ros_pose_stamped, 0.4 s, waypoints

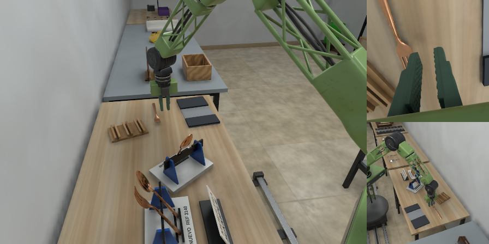R 931 -47 40, 0 0 -100, -57 -82 0, 18. Base. Camera 247 581 582, 56 -62 -55, -74 -67 -1
pose: {position: {x: 0.9306, y: -0.0466, z: 0.0398}, orientation: {x: 0.955, y: -0.298, z: -0.001, w: 0.001}}
gripper: {position: 0.0176}
base: {forward: 0.0000, left: 0.0000, turn_left: 0.000}

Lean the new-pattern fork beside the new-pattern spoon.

pose: {position: {x: 0.9551, y: -0.0321, z: 0.0370}, orientation: {x: 0.951, y: -0.309, z: -0.006, w: -0.002}}
base: {forward: 0.0000, left: -0.0001, turn_left: 0.000}
